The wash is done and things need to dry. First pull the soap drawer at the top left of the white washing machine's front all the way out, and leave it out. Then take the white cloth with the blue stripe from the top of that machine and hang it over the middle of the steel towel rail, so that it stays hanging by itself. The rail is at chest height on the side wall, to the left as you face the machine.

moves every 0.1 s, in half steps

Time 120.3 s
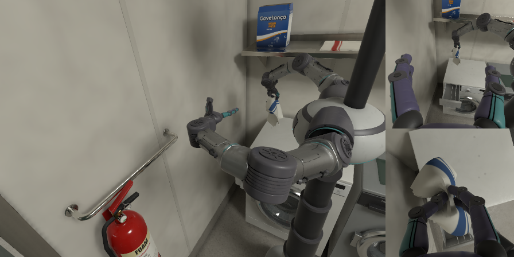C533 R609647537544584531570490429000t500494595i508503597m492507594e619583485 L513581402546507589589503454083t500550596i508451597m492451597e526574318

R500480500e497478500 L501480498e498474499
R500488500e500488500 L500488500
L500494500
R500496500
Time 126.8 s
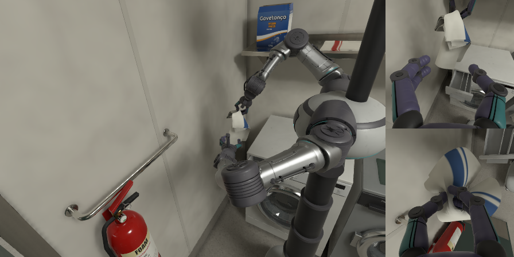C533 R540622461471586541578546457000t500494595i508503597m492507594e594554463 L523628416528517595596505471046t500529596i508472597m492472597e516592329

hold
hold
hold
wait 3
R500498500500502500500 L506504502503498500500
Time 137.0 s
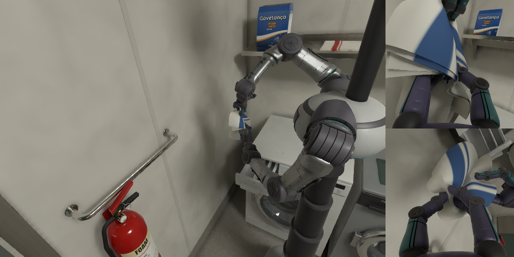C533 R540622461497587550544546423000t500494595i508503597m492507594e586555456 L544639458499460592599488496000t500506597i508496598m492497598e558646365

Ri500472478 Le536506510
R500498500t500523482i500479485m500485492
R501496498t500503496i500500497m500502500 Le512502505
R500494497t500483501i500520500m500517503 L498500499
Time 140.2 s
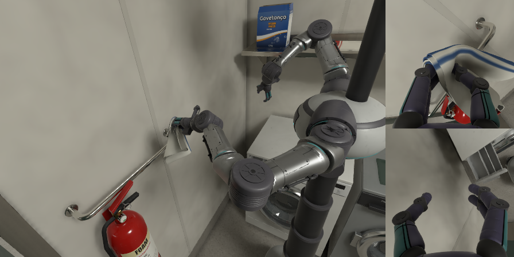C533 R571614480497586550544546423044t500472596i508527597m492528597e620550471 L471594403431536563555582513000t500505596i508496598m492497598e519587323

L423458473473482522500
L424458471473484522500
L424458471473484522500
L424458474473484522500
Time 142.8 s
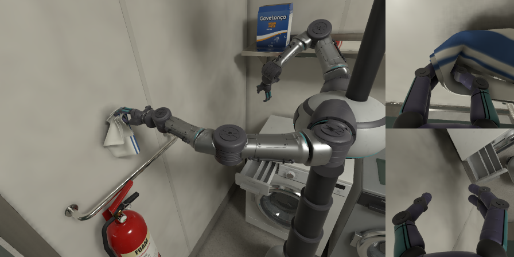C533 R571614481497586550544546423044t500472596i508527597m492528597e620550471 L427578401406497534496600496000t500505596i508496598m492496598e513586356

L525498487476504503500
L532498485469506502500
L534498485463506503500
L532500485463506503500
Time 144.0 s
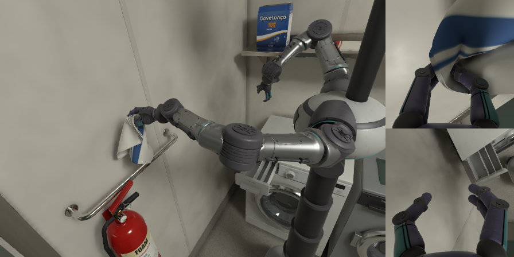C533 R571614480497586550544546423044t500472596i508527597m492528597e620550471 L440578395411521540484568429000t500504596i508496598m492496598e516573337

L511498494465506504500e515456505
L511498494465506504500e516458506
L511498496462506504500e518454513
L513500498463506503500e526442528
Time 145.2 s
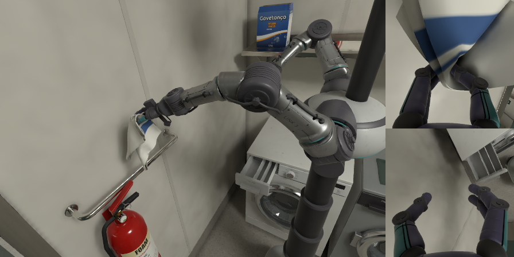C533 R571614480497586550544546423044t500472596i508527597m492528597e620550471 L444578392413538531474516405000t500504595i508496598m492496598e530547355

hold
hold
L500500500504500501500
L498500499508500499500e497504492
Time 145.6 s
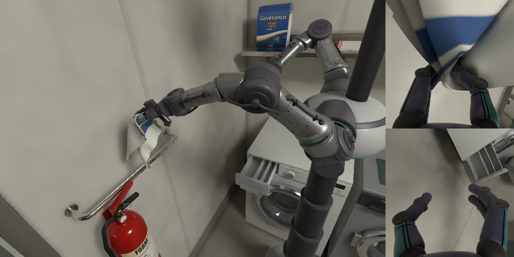C533 R571614481497586550544546423044t500472596i508527597m492528597e620550471 L444578392412537531474517405000t500504595i508496598m492496598e530548354

L497500500518498497500
L499500502525496498500e487512475
L496500502531494498500
L495500503535494496500
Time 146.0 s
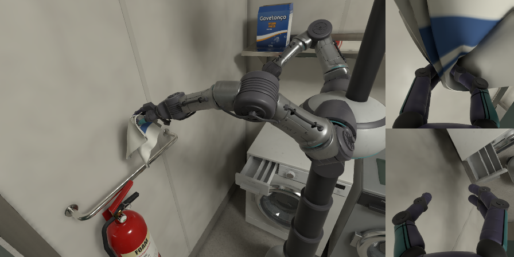C533 R571614480497586550544546423044t500472596i508527597m492528597e620550471 L443578393412532535478538410000t500504595i508496598m492496598e527550349

L495500503537494497500
L496500502537494497500
L496498502537494497500
L495498503537494497500
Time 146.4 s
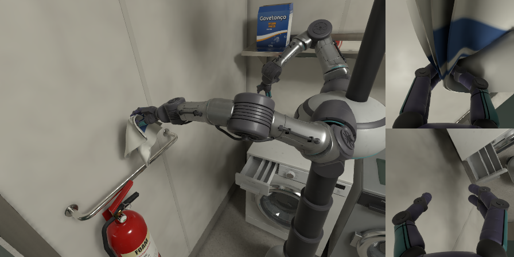C533 R571614480497586550544546423044t500472596i508527597m492528597e620550471 L442578393411523539483562423000t500504595i508496598m492496598e523557342

L495500503538494496500
L495500503538494496500
L496500502535494496500
L496500502535496496500
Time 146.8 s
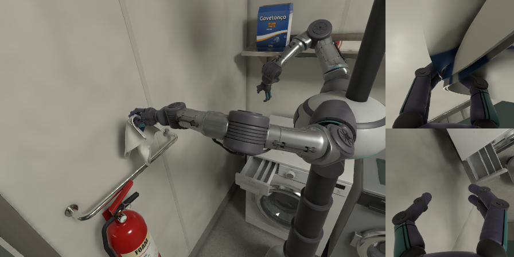C533 R571614480497586550544546423044t500472596i508527597m492528597e620550471 L441578394410515540488581443000t500503595i508497598m492496598e519564338

L493500505537496497500
L490500505537494497500
L485502511538494496500
L476504516538494496500
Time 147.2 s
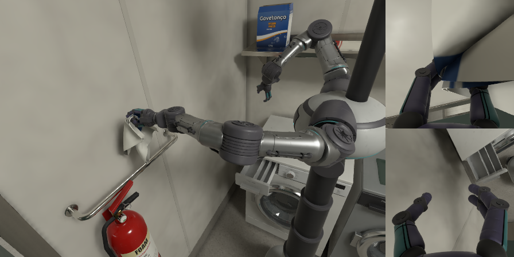C533 R571614480497586550544546423044t500472596i508527597m492528597e620550471 L438578396408506539493595468000t500503595i508497598m492496598e517571339

L466504524537494497500
L460504528535494496500
L460506528532494496500
L466506524528496498500
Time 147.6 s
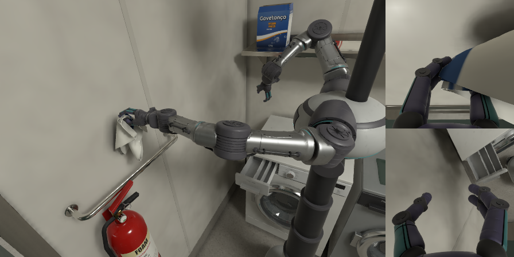C533 R571614480497586550544546423044t500472596i508527597m492528597e620550471 L429579402407499536496600493000t500503595i508497598m492496598e514578351

L476504516520496499500
L487502509511498499500
L495500503
hold
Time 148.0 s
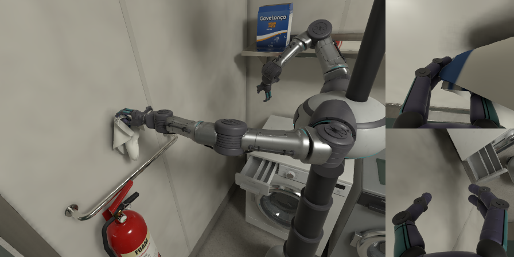C533 R571614480497586550544546423044t500472596i508527597m492528597e620550471 L426580403406497534497600501000t500503595i508497598m492496598e514582359

L500500500
hold
hold
hold
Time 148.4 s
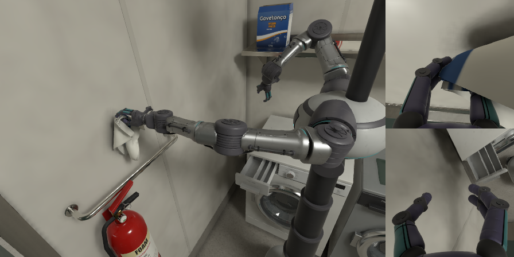C533 R571614480497586550544546423044t500472596i508527597m492528597e620550471 L426580403406497534497600501000t500503595i508497598m492496598e514582360

hold
L501498498
L501496498
hold
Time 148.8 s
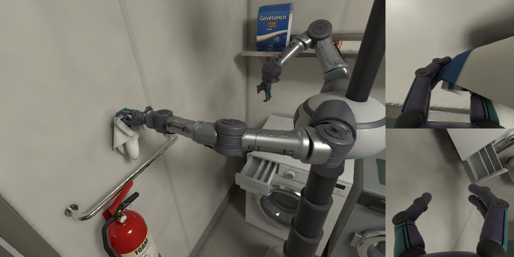C533 R571614480497586550544546423044t500472596i508527597m492528597e620550471 L426580403406496534496600501000t500503595i508497598m492496598e514582359

hold
hold
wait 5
L500504503
L499512504501500498500
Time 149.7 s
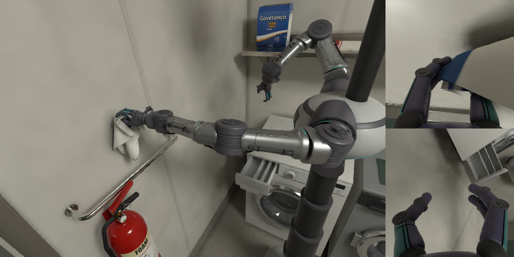C533 R571614480497586550544546423044t500472596i508527597m492528597e620550471 L426580403406497534497600501000t500503595i508497598m492496598e514582360

L496520507
L494526510501500498500
L495536512498502496500
L495544509498502493500
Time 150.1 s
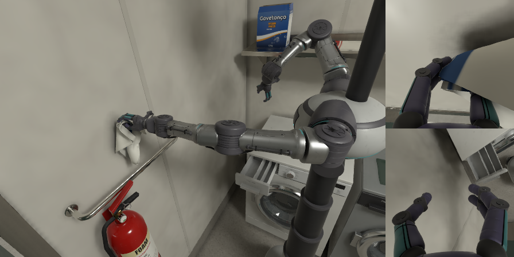C533 R571614480497586550544546423044t500472596i508527597m492528597e620550471 L425587406406499535499600500000t500503595i508497598m492496598e514586365

L497546503498500493500
L502546501498500493500
L501548498497500492500
L503548497497500492500
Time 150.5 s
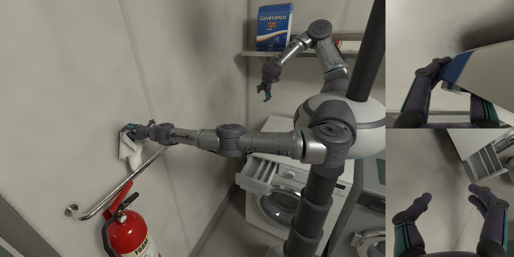C533 R571614480497586550544546423044t500472596i508527597m492528597e620550471 L425598406407506535505600498000t500503595i508497598m492496598e515591368

L504548498497500492500
L503548497497500492500
L504548495497498492500
L505546497497498492500
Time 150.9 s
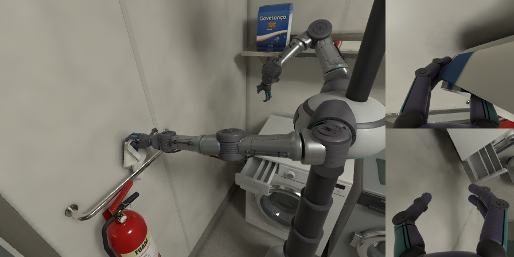C533 R571614480497586550544546423044t500472596i508527597m492528597e620550471 L425609406407512534512599496000t500503595i508497598m492496598e516595369

L505542497498500493500
L505534497498500493500i500529477
L504526498
L503516500500500497500
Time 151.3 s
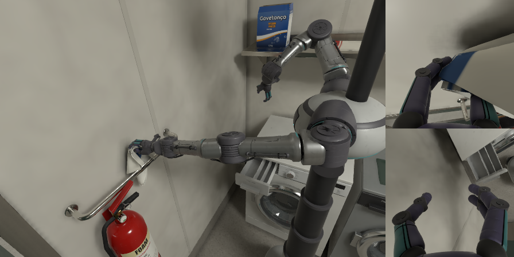C533 R571614480497586550544546423044t500472596i508527597m492528597e620550471 L426616405407516534515599495000t500503595i508497598m492496598e516599369

L501508498
hold
hold
hold
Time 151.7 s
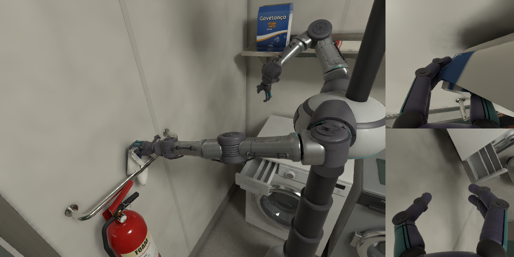C533 R571614480497586550544546423044t500472596i508527597m492528597e620550471 L426617405408517534516599495000t500503595i508497598m492496598e517600370

hold
hold
L504496498498500499500
L511498494497500495500
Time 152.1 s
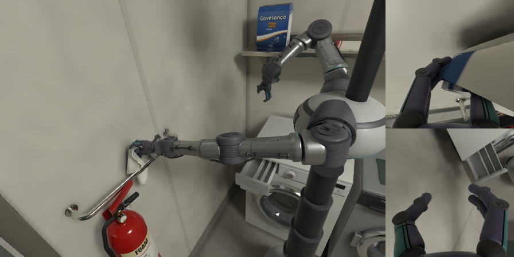C533 R571615481497586550544546423044t500472596i508527597m492528597e620550471 L427616405408518534517598494000t500503595i508497598m492496598e516598367

L520504483495498488500e482468432
L531508477494498482500e485468429
L539510473493500478500
L543516471491500477500
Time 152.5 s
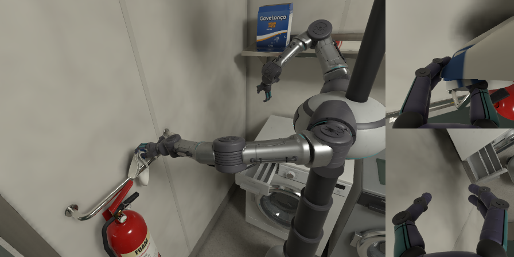C533 R571614480497586550544546423044t500472596i508527597m492528597e620550471 L434619400411532532531595489000t500503595i508497598m492496598e513591352

L543522471491500479500
L542528473493500483500
L537536476495500488500
L530544481498500490500
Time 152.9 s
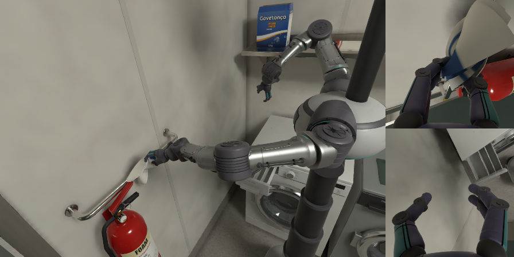C533 R571614480497586550544546423044t500472596i508527597m492528597e620550471 L442625395415543530540590485000t500503595i508497598m492496598e513587343

L522550484498500493500
L515552489498500496500
L507552495
L499548502500500497500
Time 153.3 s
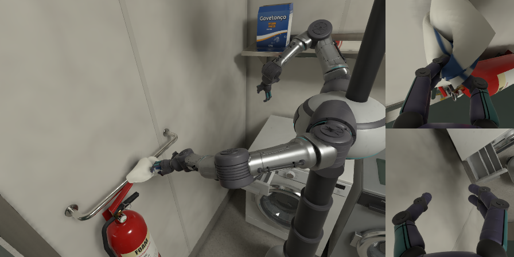C533 R571614480497586550544546423044t500472596i508527597m492528597e620550471 L445638392417547530544588484000t500503595i508497598m492496598e513592341

L496540505
L495532506
L493522505
L496514502
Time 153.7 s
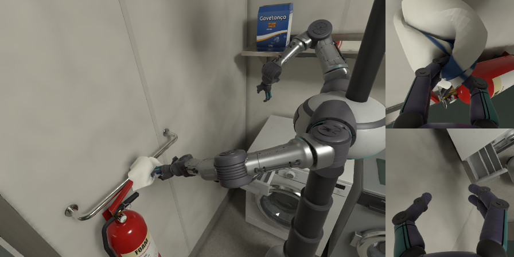C533 R571614480497586550544546423044t500472596i508527597m492528597e620550471 L443644393417547529545588485000t500503595i508497598m492497598e513597345

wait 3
L500500500
hold
hold
L500492500e502504491
L503484500503498500500e501496490
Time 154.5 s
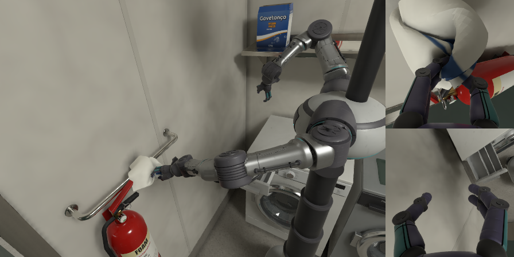C533 R571614480497586550544546423044t500472596i508527597m492528597e620550471 L443644393417547530545588484000t500503595i508497598m492497598e513598345

L504474498507496498500e499484489
L503462497510494498500e499478486
L503454500514492499500e501482480
L503450503518490497500e502480483
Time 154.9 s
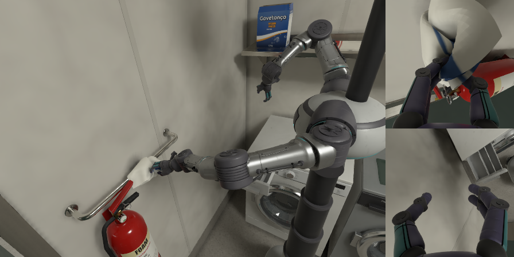C533 R571615480497586550544546423044t500472596i508527597m492528597e620550471 L444636393416546529546589493000t500503595i508497598m492497598e513594342

L501450508521490497500
L497452516524488497500
L493456523528486495500
L491458526531486495500
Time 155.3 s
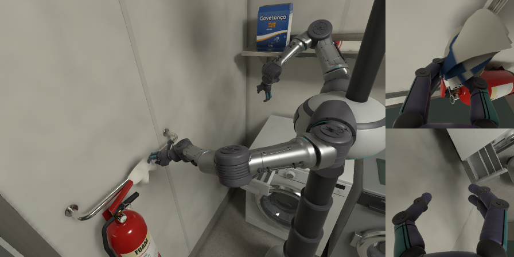C533 R571614480497586550544546423044t500472596i508527597m492528597e620550471 L443626396415543530548586514000t500503595i508497598m492496598e513590342

L489464528532486496500
L489472528532486496500
L486480528534488498500
L485486529534488500500
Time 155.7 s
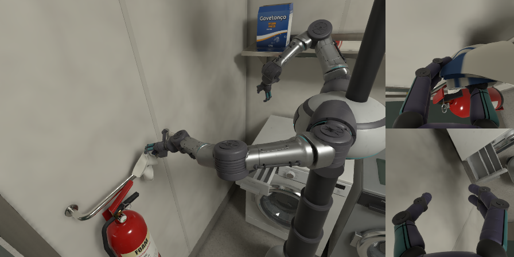C533 R571614480497586550544546423044t500472596i508527597m492528597e620550471 L440620403413538531548578540000t500503595i508497598m492496598e513591348

L485490529534488500500
L485492527534490500500
L485492524534490500500
L486494519534492498500
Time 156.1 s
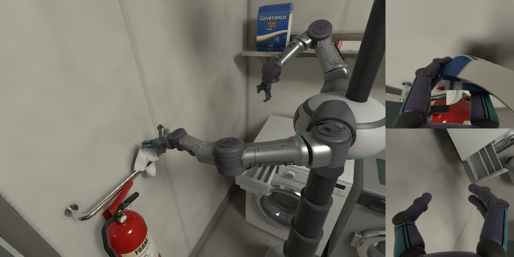C533 R571614480497586550544546423044t500472596i508527597m492528597e620550471 L437618409410529532543565562000t500502595i508497598m492496598e513595355

L486496517534494498500
L484496513535496496500
L482496511535498496500
L485498511535498496500
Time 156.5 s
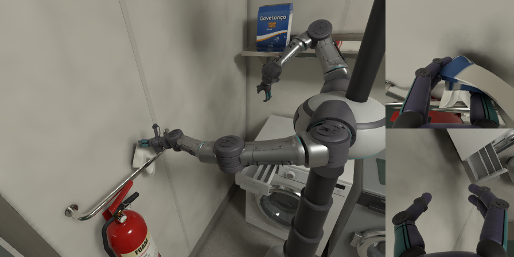C533 R571614480497586550544546423044t500472596i508527597m492528597e620550471 L433617412410523536543545578000t500502595i508497598m492496598e514598361

L487498509531496495500
L489498506527498497500
L493498505520498499500t500472473
L495500503513498498500
